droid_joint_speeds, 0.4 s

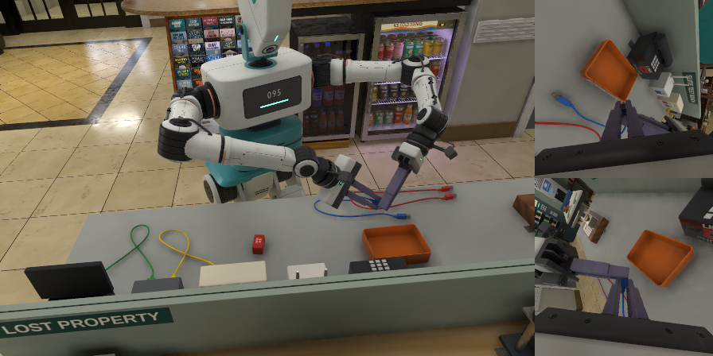R joints 102 25 -111 96 -73 23 60, 523 95 102, 24 73 -63, 17 -68 -72, 14. L joints 96 49 -100 91 124 -52 -128, 546 109 101, 16 -66 -73, 32 -66 68, 11. Torso joints 269. Base. Camera 1081 -514 762, -72 37 -59, 48 87 -5

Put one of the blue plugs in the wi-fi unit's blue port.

[0.00, 0.00, 0.00, 0.00, 0.00, 0.00, 0.00, 1.00, 0.00, 0.00, 0.00, 0.00, 0.00, 0.00, 0.00, 0.78, 0.000, 0.000, 0.000, 0.000]
